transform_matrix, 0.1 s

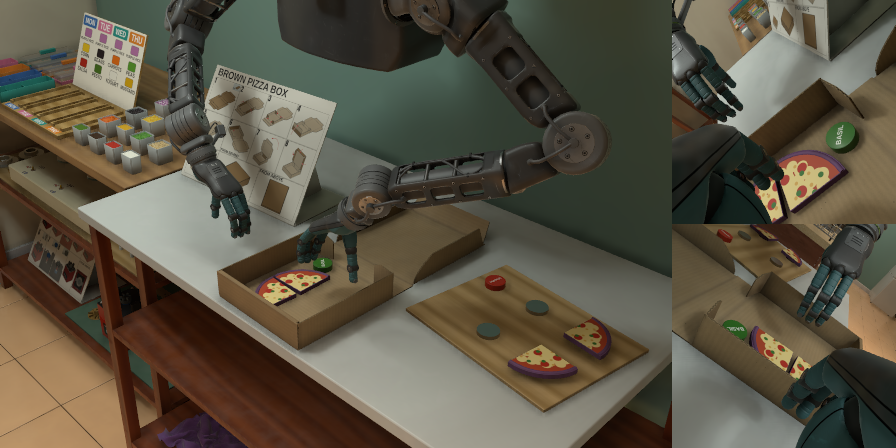R 210 -161 949, 0 1 -100, 2 100 1, 88, tips 15 -5 125, 21 98 125, 4 98 125, -12 99 121. L 185 124 949, 10 1 -99, 0 100 1, 96, tips 15 10 123, 21 -104 125, 4 -104 125, -12 -105 121. Base. Camera 1133 1084 1793, -62 -62 -49, -71 71 0
right matrix: -1.000 0.024 0.003 0.210 0.024 1.000 0.007 -0.161 -0.002 0.007 -1.000 0.949; gripper: 0.088; thumb: 0.015 -0.005 0.125; index: 0.021 0.098 0.125; middle: 0.004 0.098 0.125; ring: -0.012 0.099 0.121
left matrix: -0.995 -0.002 0.102 0.185 -0.001 1.000 0.012 0.124 -0.102 0.011 -0.995 0.949; gripper: 0.096; thumb: 0.015 0.010 0.123; index: 0.021 -0.104 0.125; middle: 0.004 -0.104 0.125; ring: -0.012 -0.105 0.121
base: 0.000 0.000 0.000

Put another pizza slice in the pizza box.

right matrix: -1.000 0.024 0.003 0.211 0.024 1.000 0.005 -0.162 -0.003 0.005 -1.000 0.949; middle: 0.004 0.099 0.125; ring: -0.013 0.099 0.121
left matrix: -0.992 0.006 0.127 0.159 0.010 0.999 0.035 0.173 -0.126 0.036 -0.991 0.951; thumb: 0.015 0.011 0.123; index: 0.021 -0.104 0.124; middle: 0.004 -0.105 0.125
